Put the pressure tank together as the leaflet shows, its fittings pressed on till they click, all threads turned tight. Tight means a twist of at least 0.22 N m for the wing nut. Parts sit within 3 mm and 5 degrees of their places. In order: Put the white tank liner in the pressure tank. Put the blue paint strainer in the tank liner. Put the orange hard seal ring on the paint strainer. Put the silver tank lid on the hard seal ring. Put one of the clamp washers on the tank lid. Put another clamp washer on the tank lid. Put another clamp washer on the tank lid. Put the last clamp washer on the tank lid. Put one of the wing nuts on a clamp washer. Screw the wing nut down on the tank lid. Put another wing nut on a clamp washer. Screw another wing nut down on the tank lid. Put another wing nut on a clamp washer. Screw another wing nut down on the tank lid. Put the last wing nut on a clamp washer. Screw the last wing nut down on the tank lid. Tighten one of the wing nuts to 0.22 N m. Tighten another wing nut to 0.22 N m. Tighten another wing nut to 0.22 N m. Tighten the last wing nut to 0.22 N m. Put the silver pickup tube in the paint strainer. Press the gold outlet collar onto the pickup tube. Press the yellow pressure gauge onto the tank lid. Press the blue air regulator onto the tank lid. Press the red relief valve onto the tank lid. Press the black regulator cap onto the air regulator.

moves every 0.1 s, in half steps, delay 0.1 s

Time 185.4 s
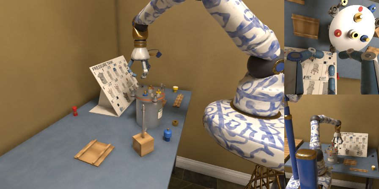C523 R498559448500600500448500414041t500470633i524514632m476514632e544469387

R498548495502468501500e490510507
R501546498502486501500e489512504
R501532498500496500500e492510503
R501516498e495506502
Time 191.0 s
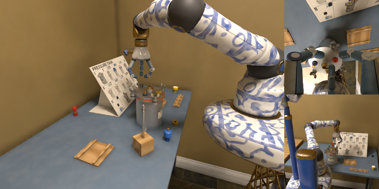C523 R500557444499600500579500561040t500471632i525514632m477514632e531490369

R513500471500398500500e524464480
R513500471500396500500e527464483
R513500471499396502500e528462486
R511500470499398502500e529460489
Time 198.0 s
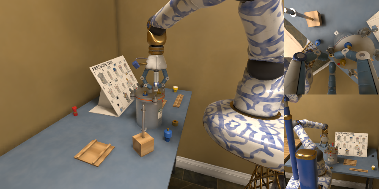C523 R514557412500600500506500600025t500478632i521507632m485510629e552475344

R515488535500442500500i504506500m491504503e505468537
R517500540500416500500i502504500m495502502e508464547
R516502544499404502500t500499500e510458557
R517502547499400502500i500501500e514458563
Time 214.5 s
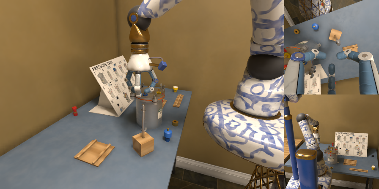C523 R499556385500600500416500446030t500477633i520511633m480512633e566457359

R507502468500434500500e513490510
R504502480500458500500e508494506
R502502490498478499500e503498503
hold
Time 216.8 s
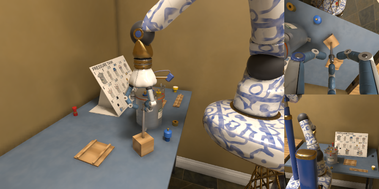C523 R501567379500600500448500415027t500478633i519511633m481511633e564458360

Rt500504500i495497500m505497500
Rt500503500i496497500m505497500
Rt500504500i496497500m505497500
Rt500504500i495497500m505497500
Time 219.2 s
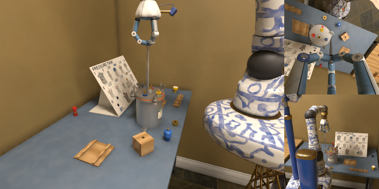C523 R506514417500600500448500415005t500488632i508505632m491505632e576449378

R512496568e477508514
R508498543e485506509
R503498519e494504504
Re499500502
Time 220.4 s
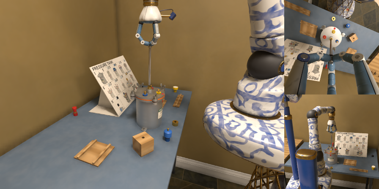C523 R509520430500600500448500415005t500488632i508505632m491505632e573450380

R500512500
hold
hold
R500524500
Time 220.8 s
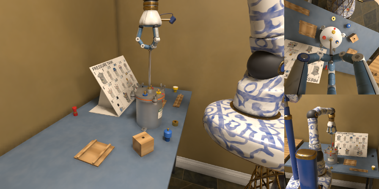C523 R509521430500600500448500415005t500488632i508505632m491505632e573450380

R500550500
R500568500e482508492
R502576501e475512491
R503578499499500502500e475512493
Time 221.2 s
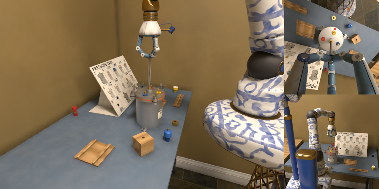C523 R509535430500600500448500415005t500488632i508505632m491505632e569452379

R501578498
R500578500
R500578500
R502572501
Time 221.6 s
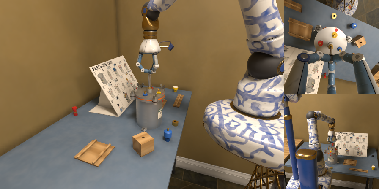C523 R509552430500600499448499415005t500488632i508505632m491505632e562455379

R502562501
R500542500
R501524498
R501510498
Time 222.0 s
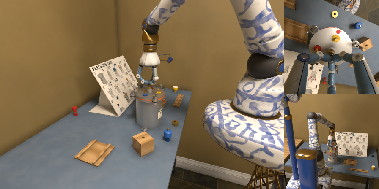C523 R509562430499600500448499415005t500488632i508505632m491505632e558458380

R500504500
hold
hold
Rt500504497i494496495m506496495
Rt500501499i498498498m502499498
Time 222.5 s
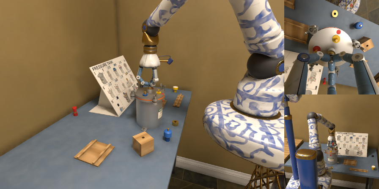C523 R509563430499600500448499415005t500488632i508505632m491505632e557458380

Rt500499500i501500500m499500500
R504496500500498500500t500499500i501501500m499501500
R521482496500490500500t500498500i501501500m499501500
R540470493500482500500t500498500i502501500m498501500e545474496
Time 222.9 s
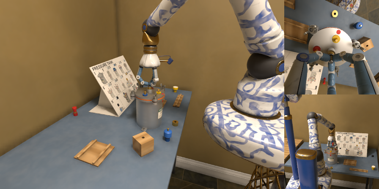C523 R510562430499600500449499414008t500486632i510505633m489506633e560457380

R565478491500472500500t500495500i506504500m496502499e559468500
R585500489501464498500t500489500i511506500m495502495
R593530488501458498500t500485501i514508500m488506498
R592558485501458498500i512507500
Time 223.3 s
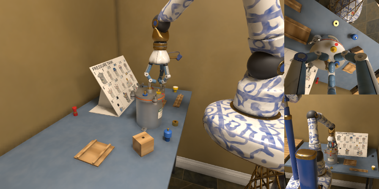C523 R522559428499600500466499406020t500481632i515508632m484509633e570451380

R574580486500466500500
R552596492500476500500t500498499
R533608495501484498500
R521612496500490500500
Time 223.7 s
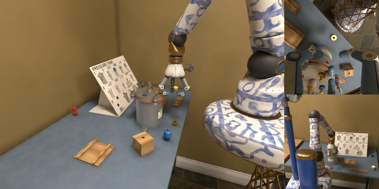C523 R538579426500600500492500400044t500469633i526515632m474515632e566453387

R514604497500494500500e438544571
R512590499500496500500e460540585
R507562499e481528574
R503536499501498503500
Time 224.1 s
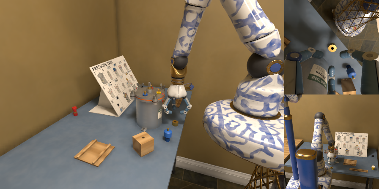C523 R542600425501600500497500400045t500469632i527515632m474515632e556462402

R500516500
hold
hold
hold
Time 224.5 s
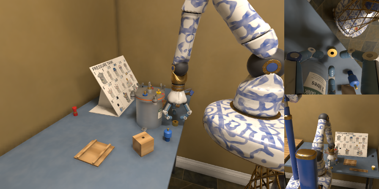C523 R542603425500600500498500400045t500469632i527515632m474515632e556463405

hold
R501524498
R503548499e488534558
R500546500e490534559
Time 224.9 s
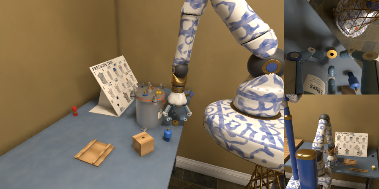C523 R542609425501600500498500400045t500469632i527515632m474515632e554467411

R498528499499500502500e495522537
R501512498e496510518
Re501504507
R500500500
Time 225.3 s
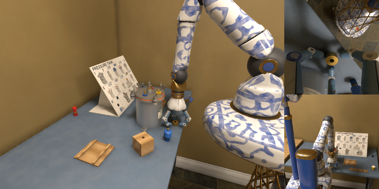C523 R542613425500600500498500400045t500469632i527515632m474515632e553470416

hold
Rt500501500i498499500m502499500
Rt500503500i496498500m504498500
hold
Rt500504500i496498500m504498500
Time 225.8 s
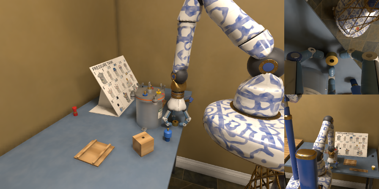C523 R542613425500600500498500400040t500471632i524514632m476514632e553470416

Rt500505500i496498500m504498500
Ri496497500
Rt500503500i496497500m504498500
Rt500503500i496497500m504498500
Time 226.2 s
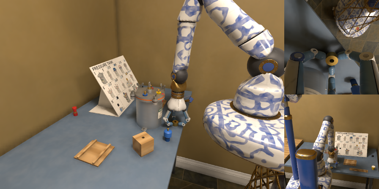C523 R542613425500600500498500400031t500476632i520512633m480512632e553470416

Ri496498500m504498500
Rt500500501i500501500m504498501
Rt500502498i494497496m504497497
Rt500510494i485491489m514492490
Rt500513492i481489486m517490486
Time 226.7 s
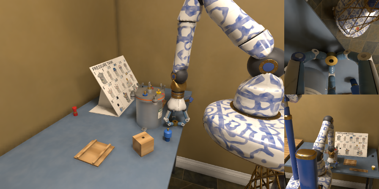C523 R542613425500600500498500400026t500477633i518511633m483510633e553469416

Ri483490488
R500494500m515491488
R500470500
R499438502
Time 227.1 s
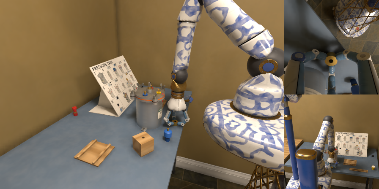C523 R542612425500600500498500400023t500478632i517509632m484510631e554467414

R497406503
R489386504t500514491i481489485m517489486e564430408
R486376503t500516490i479488483m519488484
R481376503t500517488i477487480m521487481
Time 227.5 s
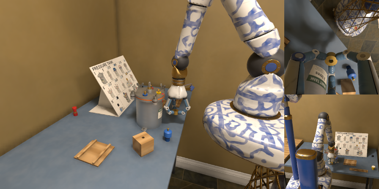C523 R540591425499600500498500400023t500478632i517509632m484510631e568453397

R474380508
R460386511
R433400514t500517489
R410420517501500498500
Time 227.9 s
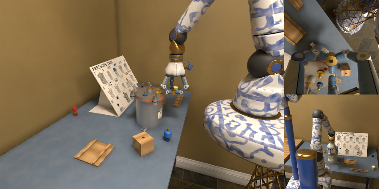C523 R533565427499600500497500400023t500479631i517509632m484510631e582447391

R401444518
R405462517
R429478513
R455492509
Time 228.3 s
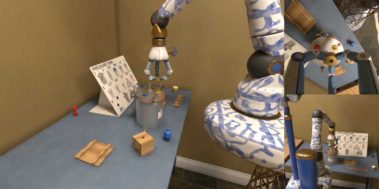C523 R516555430500600500498500400023t500479631i517509632m484510631e574450391

R479498504
hold
hold
hold
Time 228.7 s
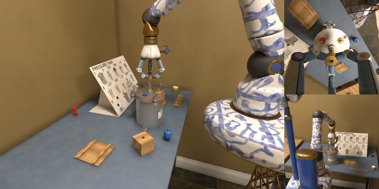C523 R510554431500600500498500400023t500479631i517509632m484510631e570452392

hold
R498522499503500499500
R495544496504500495500
R495542496
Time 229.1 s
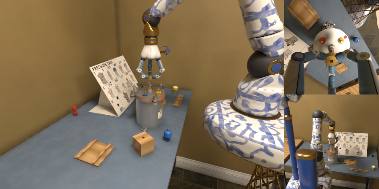C523 R510557431500600501498501400023t500479631i517509632m484510631e567453392

R499528497e481508494
R503512499t500517488m520485481
hold
hold
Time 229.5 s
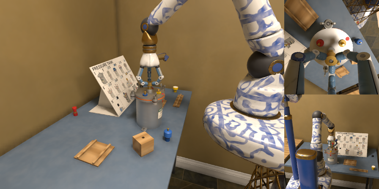C523 R509562430502600502498502400023t500479631i517509632m484510631e564454391

hold
hold
R501506503502500501500
R501510503
R500512500
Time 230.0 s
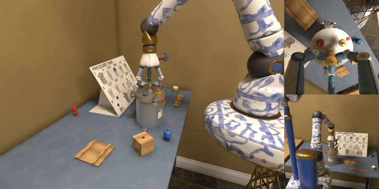C523 R509563431501600503498503400023t500479631i517509632m484510631e564454391

R500510500
hold
hold
hold
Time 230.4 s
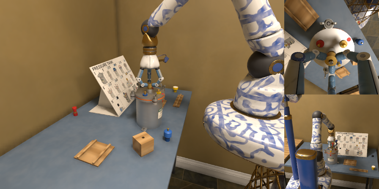C523 R509564431501600503498503400023t500479631i517509631m484510631e564455392

R500496500
R500488500
R500486500
hold
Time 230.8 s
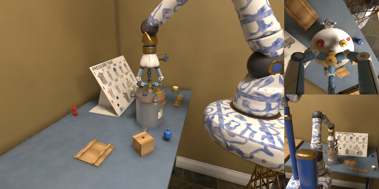C523 R509562431501600503498503400023t500479631i517509632m484510631e564454391

hold
hold
hold
R501506498
R501512498502500501500
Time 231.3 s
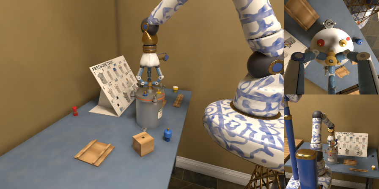C523 R509562431501600503498503400023t500479631i517509632m484510631e565454391

R501512498
R501510498
R500506500i477487482
hold
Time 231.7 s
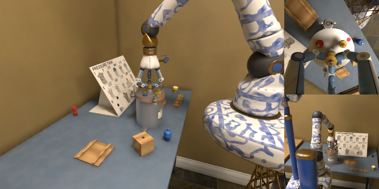C523 R509565430501600504498504400023t500479631i517509632m484510631e564455391

hold
hold
R500508500
R500516500
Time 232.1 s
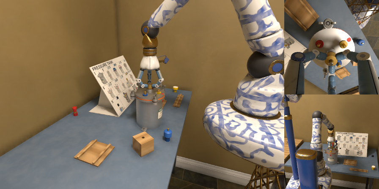C523 R509565430501600504498504400023t500479632i517509632m484510631e563455391

R500518500
R502520501
R502520501t500517489i476487480m522487481
hold
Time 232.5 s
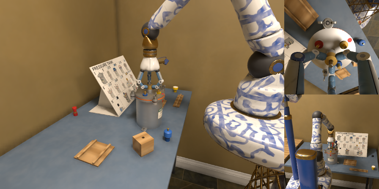C523 R509566430500600504498504400024t500478631i517509631m484509630e563455392

R502518501
hold
R502516501
R502510501
R502502501
R502498501
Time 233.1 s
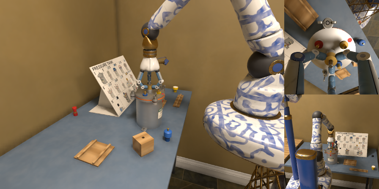C523 R509566430501600504498504400023t500478631i517509631m484509631e563455392

R502494501
hold
R502494501
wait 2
R500498500
hold
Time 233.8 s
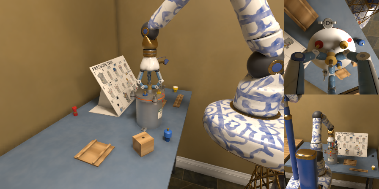C523 R509566430501600503498503400023t500478632i517509632m484510631e563455392

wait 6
Rt500513492i482490486m516490487
R502496501t500504498i494497497m505497497
Rt500499500i500500501m500500501
R502490501t500498500i501501500m499501500
R501468503t500498500i502501500m499501500
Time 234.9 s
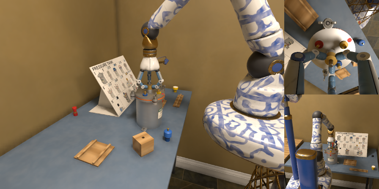C523 R509566430501600504498504400025t500477632i518509633m483510632e564455392

R504444511t500498500i502501499m498501499
R516440529498504499500t500494500i506503500m494503500
R526454551498506499500t500491502i510506502m489506502
R536488577500506500500t500490505i511507505m488506505
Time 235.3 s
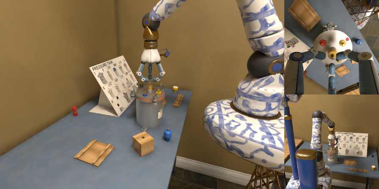C523 R512555435501600503496503400034t500473632i521511632m480513632e569452393

R546518594500508500500
R551536603499510502500
R551544603499510502500
R553548604500510500500
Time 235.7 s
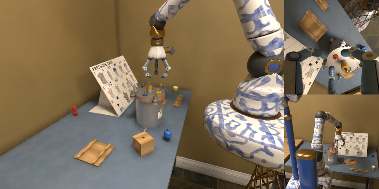C523 R520558452501600502491502400054t500465637i530517637m470518637e568454399

R553548604500510500500e474534560
R550548605499510502500
R550546605501510503500
R552546606502510501500
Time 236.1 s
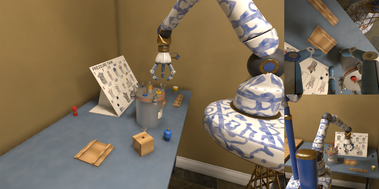C523 R533570477501600501483501401055t500465637i531517637m469518637e562463418

R553548604502510501500
R551548603502510501500
R551546603501510503500e504562576
R551546603501510503500
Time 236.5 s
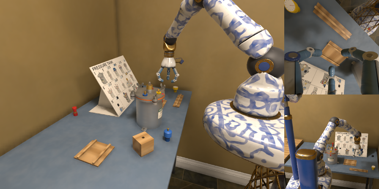C523 R543578497501600501477501403055t500465637i531517637m469518637e562472431

R550546605502510501500
R552546606502512501500
R553546604502512501500
R547544597502510501500
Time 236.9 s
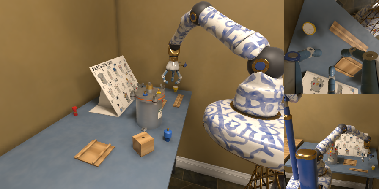C523 R556590522501600500469500405055t500465637i531517637m469518637e568494452

R541538586501508503500
R529528563501506503500
R520518539502504501500
R507506518
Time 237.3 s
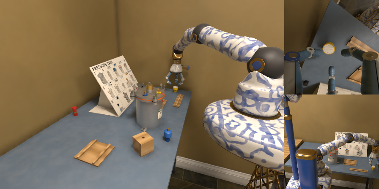C523 R564597537500600499464499407055t500465637i531517637m469518637e576512462

hold
hold
hold
hold
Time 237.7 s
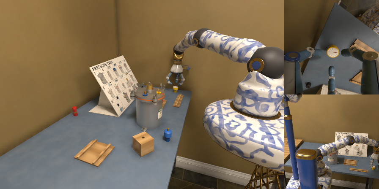C523 R564598539500600500464500407055t500465637i531517637m469518637e577512462

hold
R502524496
R502546495
R502546496502500501500
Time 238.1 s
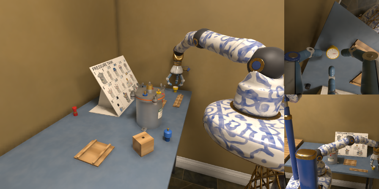C523 R564602538500600499464500407055t500465637i531517637m469518637e576514462

R501530498
R501514498
R500504500
hold
